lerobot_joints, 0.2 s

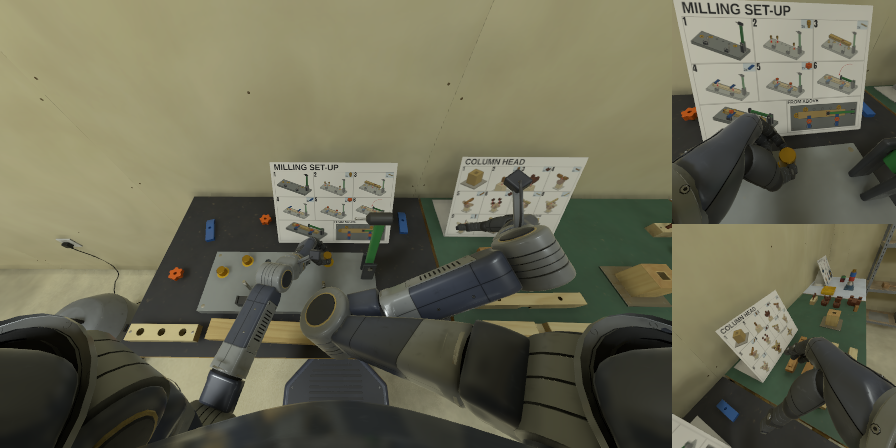R joints -58 53 89 140 -36 -74 22, 400 -340 302, 63 11 -77, 17 -98 0, 96, tips 15 -12 123, 21 106 124, 4 106 125, -13 107 122, -28 104 102. L joints -27 -8 10 96 17 -39 31, 452 31 48, 11 -60 -80, -99 -17 -2, 12, tips 16 -27 124, 15 -64 125, 6 -45 63, -10 -43 56, -22 -42 51. Torso joints 714. Base. Head 0 54. Camera 105 0 715, 58 0 -81, 0 -100 0
{"right_j1.pos": -58.0, "right_j2.pos": 52.7, "right_j3.pos": 89.1, "right_j4.pos": 140.3, "right_j5.pos": -36.0, "right_j6.pos": -74.2, "right_j7.pos": 21.7, "right_grip.pos": 100, "right_thumb_x.pos": 15.0, "right_thumb_y.pos": -12.0, "right_thumb_z.pos": 123.1, "right_index_x.pos": 21.1, "right_index_y.pos": 105.7, "right_index_z.pos": 124.2, "right_middle_x.pos": 4.0, "right_middle_y.pos": 106.3, "right_middle_z.pos": 125.3, "right_ring_x.pos": -12.5, "right_ring_y.pos": 106.7, "right_ring_z.pos": 121.6, "right_little_x.pos": -28.1, "right_little_y.pos": 104.4, "right_little_z.pos": 102.2, "left_j1.pos": -26.6, "left_j2.pos": -7.6, "left_j3.pos": 10.0, "left_j4.pos": 96.0, "left_j5.pos": 16.5, "left_j6.pos": -38.8, "left_j7.pos": 31.3, "left_grip.pos": 13, "left_thumb_x.pos": 16.3, "left_thumb_y.pos": -27.3, "left_thumb_z.pos": 124.0, "left_index_x.pos": 15.5, "left_index_y.pos": -63.7, "left_index_z.pos": 125.5, "left_middle_x.pos": 6.3, "left_middle_y.pos": -45.0, "left_middle_z.pos": 62.6, "left_ring_x.pos": -10.0, "left_ring_y.pos": -43.4, "left_ring_z.pos": 55.6, "left_little_x.pos": -21.9, "left_little_y.pos": -42.2, "left_little_z.pos": 51.0, "t1.pos": 714.3, "forward.pos": 0.0, "left.pos": 0.0, "turn_left.pos": 0.0, "pan.pos": 0.0, "tilt.pos": 54.4}

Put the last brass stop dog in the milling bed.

{"right_j1.pos": -58.0, "right_j2.pos": 52.7, "right_j3.pos": 89.1, "right_j4.pos": 140.3, "right_j5.pos": -36.0, "right_j6.pos": -74.2, "right_j7.pos": 21.7, "right_grip.pos": 100, "right_thumb_x.pos": 14.9, "right_thumb_y.pos": -12.0, "right_thumb_z.pos": 123.1, "right_index_x.pos": 21.1, "right_index_y.pos": 105.6, "right_index_z.pos": 124.3, "right_middle_x.pos": 3.9, "right_middle_y.pos": 106.3, "right_middle_z.pos": 125.3, "right_ring_x.pos": -12.6, "right_ring_y.pos": 106.7, "right_ring_z.pos": 121.6, "right_little_x.pos": -28.1, "right_little_y.pos": 104.3, "right_little_z.pos": 102.2, "left_j1.pos": -26.7, "left_j2.pos": -7.7, "left_j3.pos": 9.7, "left_j4.pos": 93.7, "left_j5.pos": 16.5, "left_j6.pos": -36.2, "left_j7.pos": 30.9, "left_grip.pos": 0, "left_thumb_x.pos": 18.8, "left_thumb_y.pos": -48.2, "left_thumb_z.pos": 117.0, "left_index_x.pos": 19.2, "left_index_y.pos": -42.4, "left_index_z.pos": 117.7, "left_middle_x.pos": 6.3, "left_middle_y.pos": -45.0, "left_middle_z.pos": 62.5, "left_ring_x.pos": -10.2, "left_ring_y.pos": -43.6, "left_ring_z.pos": 55.3, "left_little_x.pos": -21.5, "left_little_y.pos": -42.3, "left_little_z.pos": 51.2, "t1.pos": 714.4, "forward.pos": 0.1, "left.pos": 0.0, "turn_left.pos": 0.0, "pan.pos": -0.1, "tilt.pos": 54.4}
